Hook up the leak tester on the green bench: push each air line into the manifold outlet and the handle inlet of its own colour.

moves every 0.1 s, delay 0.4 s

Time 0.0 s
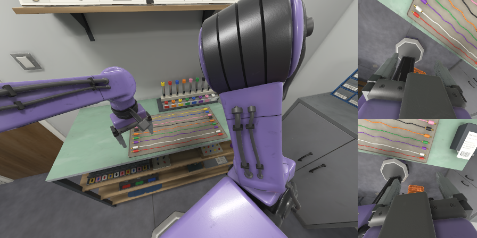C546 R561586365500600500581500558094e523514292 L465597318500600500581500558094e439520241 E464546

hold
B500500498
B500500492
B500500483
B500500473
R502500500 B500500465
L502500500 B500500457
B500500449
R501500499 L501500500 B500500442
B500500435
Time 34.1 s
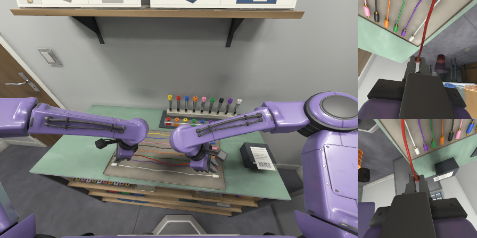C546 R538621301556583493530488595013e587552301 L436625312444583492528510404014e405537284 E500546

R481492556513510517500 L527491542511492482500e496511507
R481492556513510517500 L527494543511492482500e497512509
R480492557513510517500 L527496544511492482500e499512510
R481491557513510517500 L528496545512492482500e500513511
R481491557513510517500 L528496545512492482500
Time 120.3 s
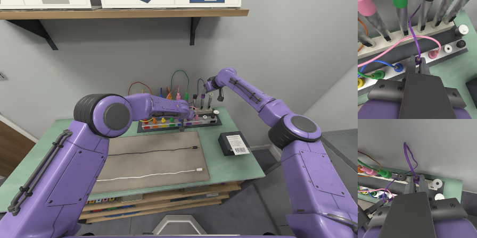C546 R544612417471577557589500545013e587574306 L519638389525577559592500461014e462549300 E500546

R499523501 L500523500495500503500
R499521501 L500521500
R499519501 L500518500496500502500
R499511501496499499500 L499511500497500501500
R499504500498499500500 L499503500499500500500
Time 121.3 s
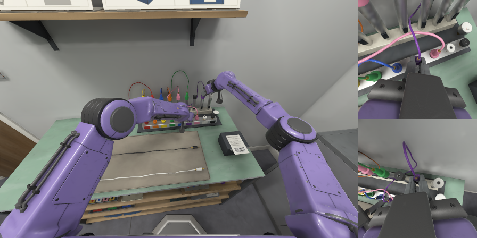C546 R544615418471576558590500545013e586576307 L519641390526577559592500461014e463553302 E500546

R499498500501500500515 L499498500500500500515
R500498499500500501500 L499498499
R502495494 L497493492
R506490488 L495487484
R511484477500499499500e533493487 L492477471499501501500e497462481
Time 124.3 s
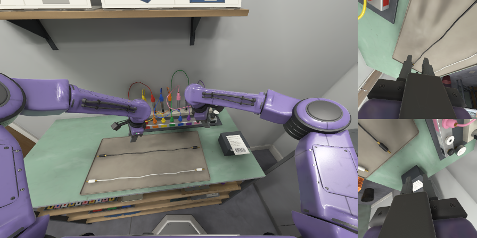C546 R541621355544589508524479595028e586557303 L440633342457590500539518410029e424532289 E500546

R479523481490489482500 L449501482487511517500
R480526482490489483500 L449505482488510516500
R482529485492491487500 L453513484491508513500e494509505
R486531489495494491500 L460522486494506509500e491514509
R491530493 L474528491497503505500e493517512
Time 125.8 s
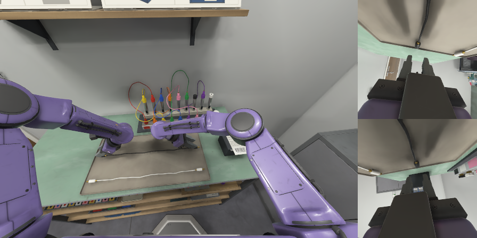C546 R525644341576564506492500600028e551570308 L401644329424565492511500401029e419538293 E500546

R507524503e506519502 L493523503499500500500
R504523502e502521502 L496522502
R502518501 L498518501
R501511500 L500511500
hold
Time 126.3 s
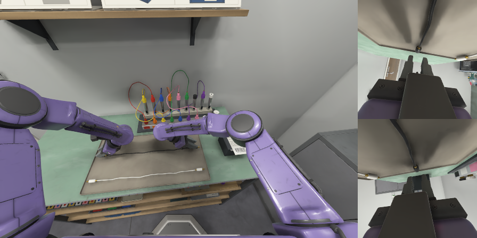C546 R527649342576564507491500600023e552572309 L399649329424564492511500401024e420541295 E500546

hold
hold
R500501500500500500477 L500500500500500500476
hold
hold
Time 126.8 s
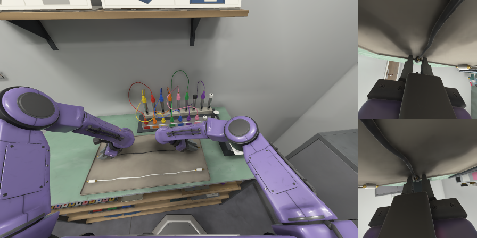C546 R528655343576564507491500600023e553578309 L398655330424564491511499401024e420546299 E500546

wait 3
R498492500 L502492500e497495496
R496483500500500501500 L504483501501500500500e496488492
R492471500501501504500 L507471501503498498500
R490464498502503507500 L510464501506495496500
R488461498503505511500 L512461500510491492500
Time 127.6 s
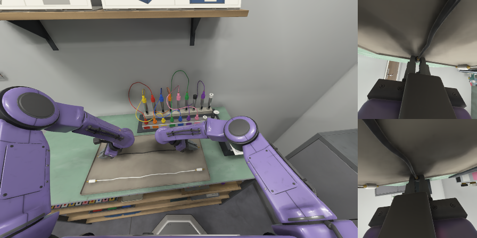C546 R528655343576564507491500600013e553578309 L398655330424564491511500401014e420546299 E500546

R488462498504506514500e518471498 L513461501512488490500
R488463499505506516500e523475498 L512463501514487489500
R488464499505506516500e524477497 L512464501514486489500
R487464499505507516500e522479496 L512464502515486489500
R487464499505507516500e522480495 L512464502514487489500
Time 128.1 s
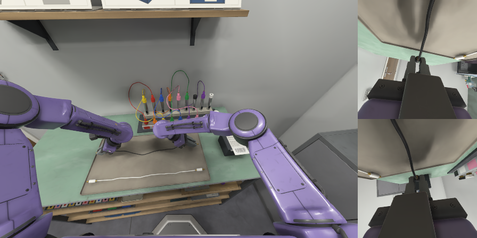C546 R525644342572569506494497600013e555570309 L401644330427568492515505401014e418538292 E500546

R487466499504506516500 L511466502514487489500
R489468499504505515500 L510468502512489490500e487487470
R491473499503504511500 L509472501510491492500e490490476
R493477500502503508500 L507477501507494495500e494493482
R495486500501502504500 L504486501
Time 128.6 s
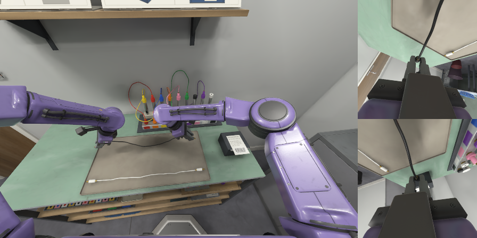C546 R519628342555584506505490599013e564559307 L406628331440580495536521409014e412527278 E500546

L502493501
hold
R500500500
hold
hold
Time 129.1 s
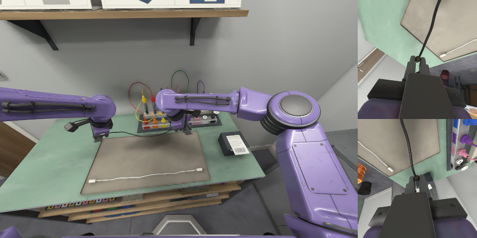C546 R515617342541591507512487598013e569554305 L410617331450586500549529418014e408522268 E500546

hold
hold
B500500495
B500500482
R501500500 B500500463
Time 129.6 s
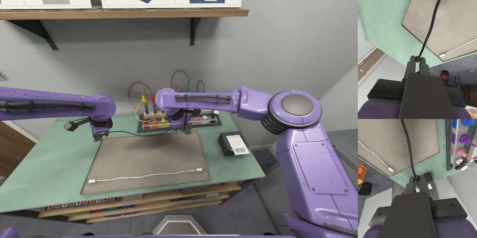C546 R515617342541591507512487598013e569554305 L410616331450586500549529418014e409522268 E500546

B500500446
R504500501 L503499501 B500500438
R503500500 B500500438
B500500448
B500500464
R498499499 B500500484
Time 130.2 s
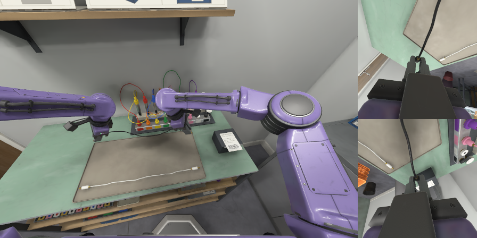C546 R515617342541591507512487598013e570554305 L410617331450587500549528418014e409522268 E500546

R497499500 L497501498
hold
hold
hold
hold
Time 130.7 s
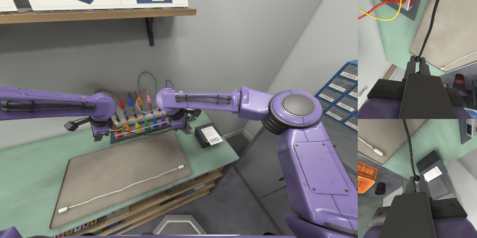C546 R515617342540591507512487598013e569554305 L410616331449586499549529418014e408522268 E500546

R502499506500500501500 L507498507501499500500
R502498513501501502500 L514496514502498499500
R503497522502503506500 L524494525505495496500
R504497528503504510500 L531493532508493493500
R504496532504505514500e518515503 L536492537512490490500
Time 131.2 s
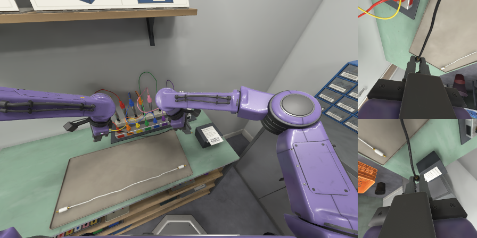C546 R515617342541591507512487598013e569554305 L410616331450586500549528418014e408522268 E500546

R503496533505506516500 L537491538514488489500
R503496533506507517500 L537491538515487488500e511504513
R502496533506507518500 L536491538515487488500e511504513
R503495534506507518500 L536491538515487488500e512505513
R503495534506507517500 L536491538516487488500e514504513
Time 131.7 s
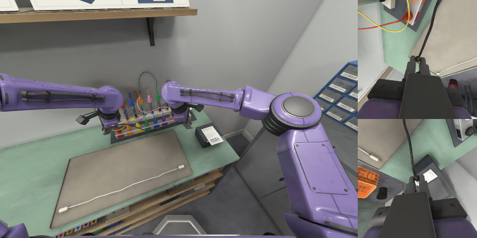C546 R516616350532594508518486597013e572556306 L419614341455589503557531424014e414522273 E500546

R503495534506507517500 L537491539516486488500e516504513
R503494533506507517500 L537490539516487488500e517504513
R502494533506507517500 L536490539515487488500e518505514
R502494534506507518500 L536490539515487488500e519505513
R502495534506506518500 L536490539515487488500e521506513
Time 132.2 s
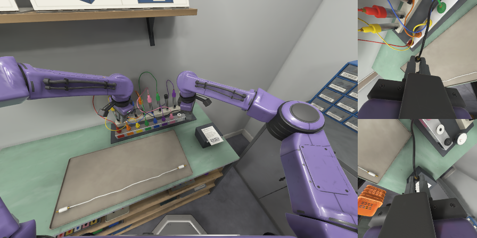C546 R517614364509599514531484594013e580563306 L434610357469594515576534444014e420524279 E500546

R503496534506506518500 L536490539516486489500e522507513
R503498534505507517500 L536489539516487489500e524507512
R502501534505507517500 L536489539516487489500e525508513
R501506533505507517500 L535488539515487488500
R500511531506507517500 L534488539515487488500
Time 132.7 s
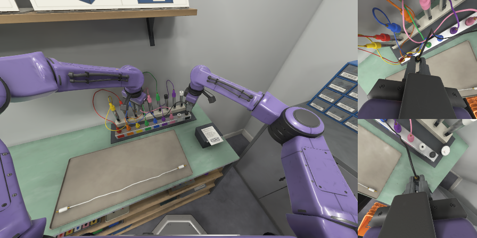C546 R518611380483596523545487588013e584569306 L451606375481593532591529470014e430527286 E500546

R500516528506507517500 L534489539515487488500
R499521524506507517500 L535489540516487488500
R498527519505506515500 L535490542516487489500
R497531515505505513500e505528498 L535493543515487489500
R496532511503503508500 L530501543511491492500
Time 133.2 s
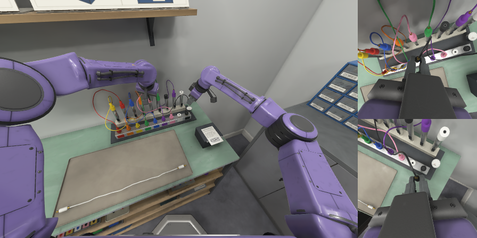C546 R519613393465589531555493583013e585574307 L465602390488588546598518492014e439530291 E500546

R497531508 L523510540507494495500
R497526505 L513517531
R497521503 L504520521
R499512502 L499514511
hold
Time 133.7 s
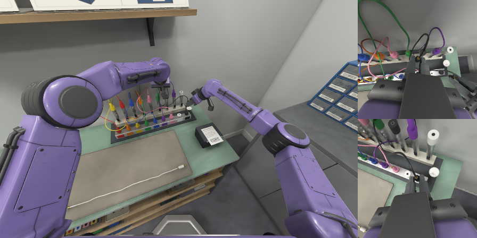C546 R518624401451577540563499578013e587584306 L479599407491578561599502512014e452540298 E500546

hold
R500500499
hold
hold
R500504500500500501500 L499505500
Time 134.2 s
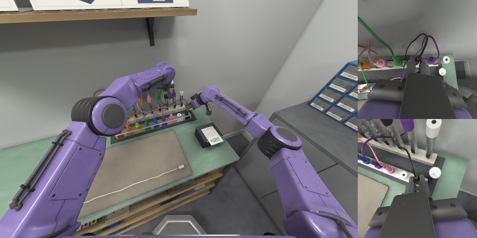C546 R518632403451577541563500578013e585588306 L483605416491577563599500515014e457554303 E500546

R500509499 L499509500
R500513499 L499513500
R500514499 L500514500
R500514500 L500515500
R499514500 L500515500
R499514500499500500500 L500514500499501501500
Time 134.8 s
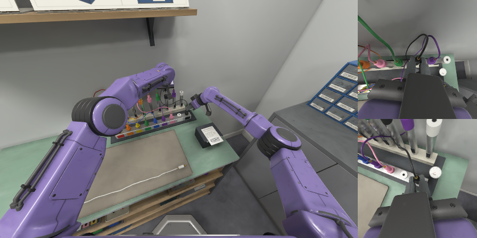C546 R518633403450577541563500577013e585589306 L482606416491577563599500515014e457554304 E500546

R499514500499500499500e494508500 L500514500
R500516500498500499500 L500517500498500501500
R500519500497500498500 L500519501497500500500
R500521501496500498500 L500521501496500500500
R500523501 L500524501495500500500
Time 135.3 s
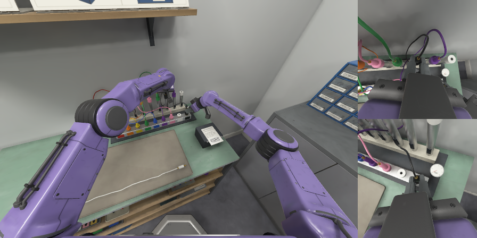C546 R518639403450576541563500577013e584591306 L482612416491577563599500514014e457556304 E500546

R500521501 L500523501495500500500
R500520501 L500519501
R500512500497500498500 L500512501497500500500
R500505500499500499500 L500505501499500500500
R500500500 L500500501
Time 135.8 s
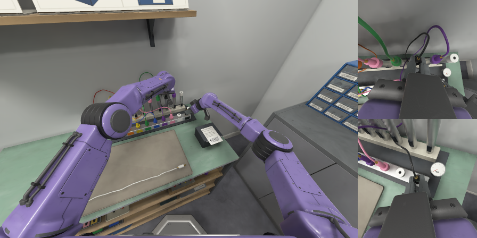C546 R517642405450576541564501577013e581593308 L482615418490577564599501514014e458560307 E500546

R500498500500499500500 L500497501500500500500
R500497500
hold
hold
R500498500500500500515 L499498500500500500515
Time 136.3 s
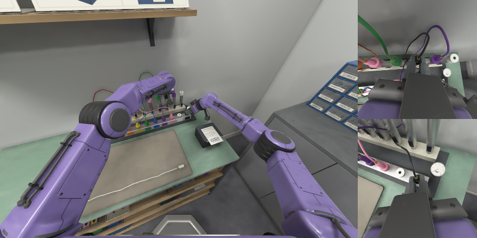C546 R518641403450576541564501577013e583592307 L482615417490576564599501514014e458557305 E500546

R500499499 L499498499
R503498496 L500494494
R506494493 L502488486e495476492
R511486486e523498493 L505481470499501502500
R514480476 L509474453496503503500
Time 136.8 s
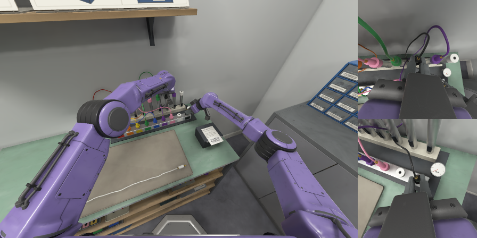C546 R517641403450576540563501577028e584592306 L482615416490577563599501514014e458556304 E500546

R516480468499498495500 L511477442492507506500
R516484466497495489500 L512485439488510508500
R515489464495492483500 L513491438485512510500
R513491462495491481500e515480495 L513494437484513511500
R512491461495492481500e511482496 L513493438484513511500
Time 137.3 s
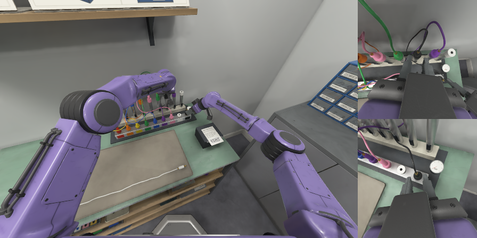C546 R520638399450577540563501577028e590591304 L484610409490577563599502513029e457545300 E500546

R511492463495493482500 L513493442485512510500e493480482
R509494470496494486500 L510495453489509508500e494486485
R507497479497496491500 L507498465492506505500
R504498488 L504499480
R501499494499499498500
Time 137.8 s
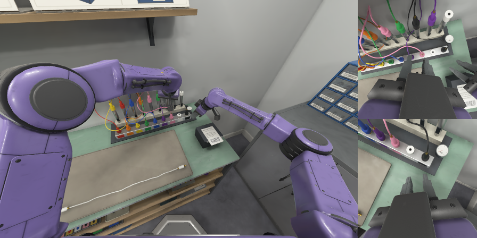C546 R527632384463587533555492583028e600584301 L489605383488586550599516495029e455529288 E500546

L501500497499500501500
hold
hold
hold
R500500500 B500500505
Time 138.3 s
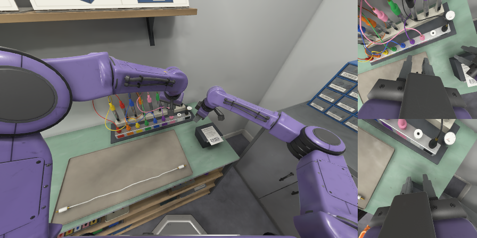C546 R529630375474592528549488586028e602580300 L492603369486590541596522484029e453524284 E500546

B500500519
R499500500 B500500538
L497500500 B500500553
R496500501 B500500555
B500500545
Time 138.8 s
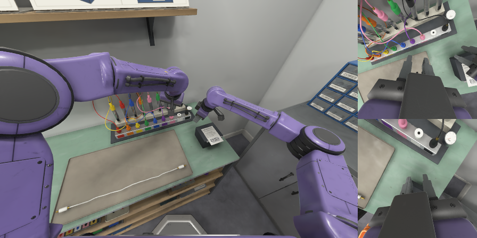C546 R529630375474592528549488586028e602580300 L492603369485590541596523485029e453524284 E500546

B500500526
R503500499
R505500499 L505500499
hold
hold
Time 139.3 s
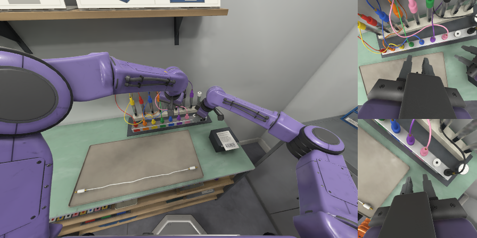C546 R529630375474593527549488586028e602580300 L492603369485590541596523485029e454524283 E500546

hold
hold
hold
R500500499 L499500499
R499500495 L492503495
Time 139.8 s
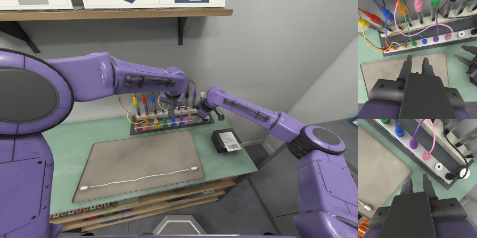C546 R529630375474592528549488586028e602580300 L492603369485590541596523485029e453524284 E500546

R497501489500499498500 L482507490498501501500
R497502481499497494500 L470512482495504503500
R496502474497496490500 L461516476492507506500
R496502470496494486500 L455519472489510509500
R495503468495493484500e490489505 L452520471486512510500e469497498
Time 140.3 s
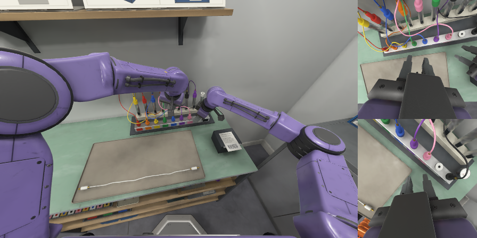C546 R529630374474593527549488586028e602580299 L491604368485590541596523485029e452523283 E500546

R496503469495492482500e488489507 L452520471485513511500e468500500
R496503469495492482500e485489507 L451520470484513511500e469502500
R497503469495492481500e484486507 L451520470484513512500e473502499
R497503469495492482500e482485507 L451519470484513512500e475502499
R498503469495492482500e481485507 L452519470484513512500e477502499
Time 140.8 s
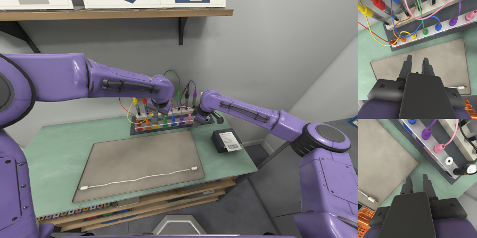C546 R528631363488597522540485590028e600575301 L474611358480593531591529469029e440521281 E500546

R497502470496492482500e479485507 L452519470484513511500e479503499
R497502469496492482500e477485507 L452519471485513511500e480504499
R497501469495492482500e475484507 L451519471485513511500e481504499
R497501469495493482500e473484506 L451518471485513512500e483504499
R497501470495493481500e471484506 L451518471484513512500e485505500
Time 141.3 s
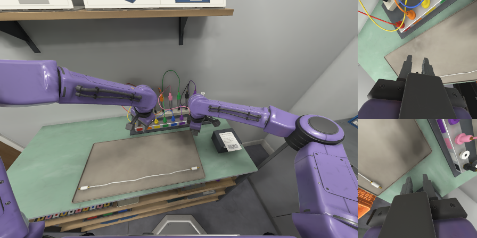C546 R526632350511598515525482595028e593569303 L453619346469594514577534446029e429522280 E500546

R497501470495493481500 L451518471484512512500e486505500
R497500470495492482500 L451518471485512511500e486506501
R497500470495492482500 L451517471485513511500e487506501
R497500470495492482500 L452517471485513511500e488506502
R497501470496492482500 L452517471485513512500e490507503
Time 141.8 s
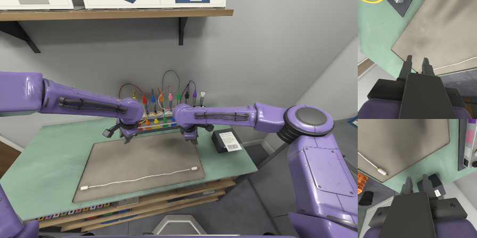C546 R525633339533594512511483598028e585564306 L435626335457590503561531427029e423523280 E500546

R497502471496492482500 L453517471485513512500e491508504
R497504472496492482500 L456517468485513512500
R497506472495493482500 L460516463485513511500
R496510473495494484500 L469515455485513511500e501505506
R496514475496494486500 L477514450486512510500e505504508
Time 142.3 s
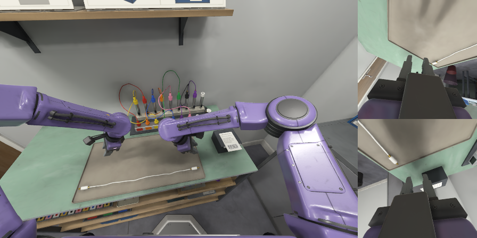C546 R524633326555583511496489599028e571558307 L414634323442581493541521411029e417526280 E500546

R497518481498496491500 L489512449489509508500e508503508
R498521488499498495500 L497510453493506506500e509502507
R500520494 L503507460
R500517497 L505505469
R500510499 L504503481
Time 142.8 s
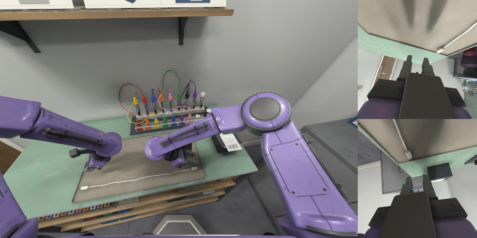C546 R522636315573567513483498599028e554555305 L398641306428569489521506402029e416528282 E500546

hold
L500500497
R500501500
hold
hold
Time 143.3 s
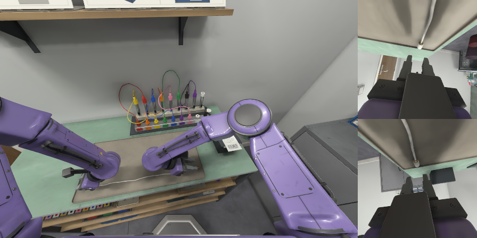C546 R522644311576564514482500598028e548560305 L398644290424564489515501401029e419528284 E500546

R503507502500500500495 L497507501499500500495
R506514503500501500500 L493514501
R507521504e506519506 L491521502
R506523504 L492523501e494521516
R503522502 L495522501
